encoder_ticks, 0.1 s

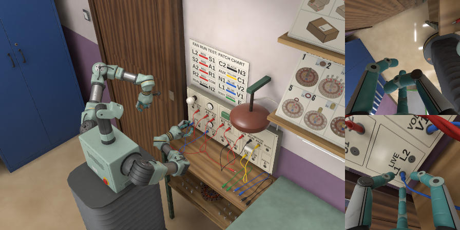R joints 52 -5 -87 73 -7 -97 -55, 641 103 94, 100 -5 -5, -5 1 -100, 40, tips 0 -28 146, 24 14 147, -24 14 147. L joints 127 43 -128 108 -107 104 -56, 457 311 228, -5 25 -97, 20 -95 -26, 28, tips 0 -28 102, 16 -10 147, -17 -9 146. Torso joints 350. Base. Camera -491 -1137 1551, 49 60 -63, 74 -67 -7
2635,1988,1060,2875,1966,942,1419,40,0,-28,146,24,14,147,-24,14,147,3495,2533,590,3278,835,3226,1410,28,0,-28,102,16,-10,147,-17,-9,146,350,0,0,2048

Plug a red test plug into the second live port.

2592,2061,1053,3083,1947,863,1388,40,0,-28,146,25,15,147,-24,14,147,3443,2530,635,3295,848,3178,1476,29,0,-28,102,17,-10,147,-17,-10,146,350,0,0,2048
